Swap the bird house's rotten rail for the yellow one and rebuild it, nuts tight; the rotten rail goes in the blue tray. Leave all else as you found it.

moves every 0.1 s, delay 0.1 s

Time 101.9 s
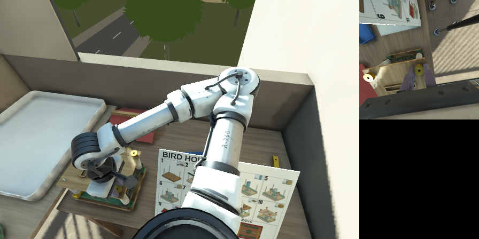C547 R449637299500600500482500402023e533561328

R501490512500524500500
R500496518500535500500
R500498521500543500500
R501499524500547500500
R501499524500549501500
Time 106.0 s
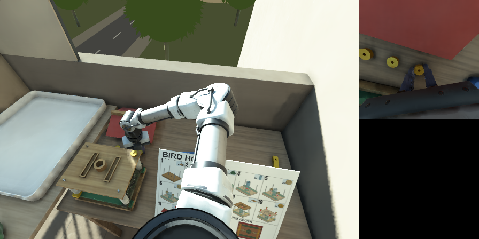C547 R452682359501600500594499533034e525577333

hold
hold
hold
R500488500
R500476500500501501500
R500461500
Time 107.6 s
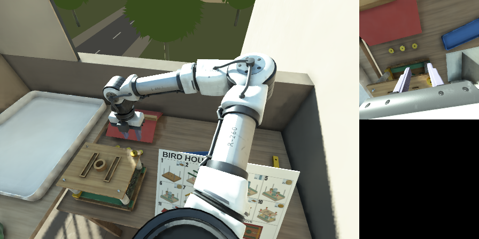C547 R454635346500600500594501465042e539553323

R506489471499546500500e511494492
R505492476499539500500e510501495
R503496481499530500500e508507498
R502505489499519500500e503509501
R501512494500510500500
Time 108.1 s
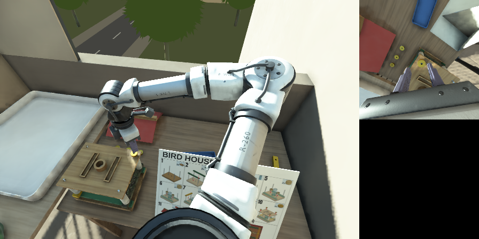C547 R456631334499600500551500414042e544554321

R500510498500504500500
hold
hold
hold
hold
R500509500
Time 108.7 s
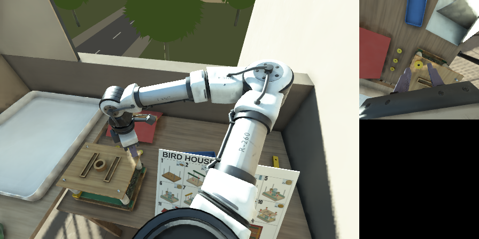C547 R456634333500600500546500411042e544554321

R499518501
R499521501
R499518501
R499511501
hold
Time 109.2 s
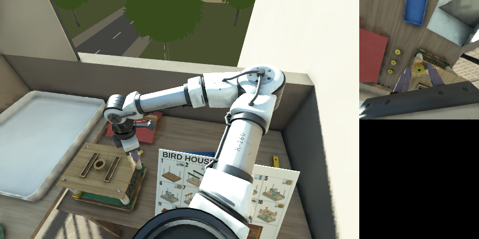C547 R456643333500600500546500411042e543558323

R500500500
R500500500500500500471
hold
R500500500
hold
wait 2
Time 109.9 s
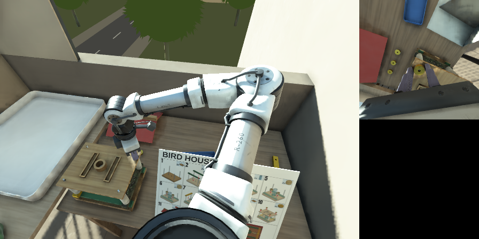C547 R456643333500600499546500411025e542559323

hold
hold
R500500501501475500500
R500500501501450500500
R500500501501437500500
R500500501501437500500
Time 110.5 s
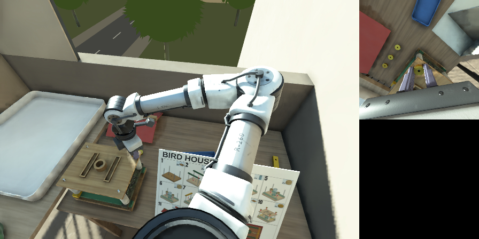C547 R456643333500600499579500439024e543560324

R500500501501437500500
R500500501501437500500
R500500501501437500500
R500500501501436500500e501509501
R500500501501436500500
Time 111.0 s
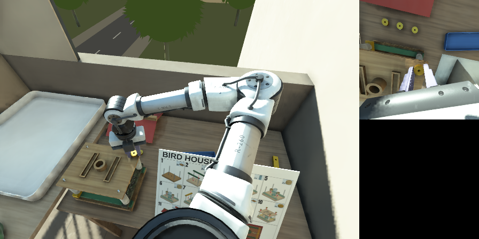C547 R456643333500600499589500545024e544563324

R499500501501437500500
R499500501501437500500
R499500501501437500500
R499500501501437500500
R499500501501437500500
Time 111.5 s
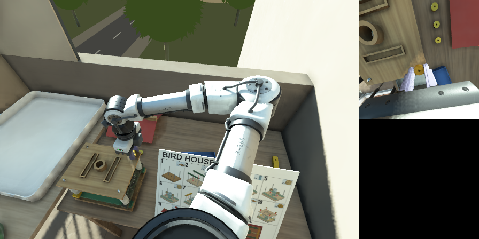C547 R456643333500600499499501600024e544566324

R499500501501436500500
R499500500501436500500
R499500500501437500500
R499500500500437500500e503507500
R500500500500436500500
